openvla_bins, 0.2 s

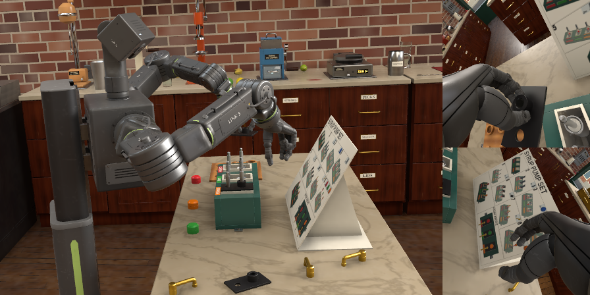R 138 26 1452, 5 97 25, 67 -22 71, 41, tips 13 12 105, 20 66 106, 5 66 105, -8 34 55, -18 32 50. L 77 -63 1944, 5 97 25, -94 13 -32, 19, tips 14 -24 104, 21 -57 105, 5 -55 104, -9 -36 47, -18 -35 43. Base. Camera 1448, -5 -97 -25

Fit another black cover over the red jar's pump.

128 128 128 128 128 128 132 128 128 128 128 128 128 128 128 128 128 128 128 128 128 128 124 138 119 127 103 122 13 128 128 128 128 128 128 128 128 128 128 128 128 128 128 128 128 128 128
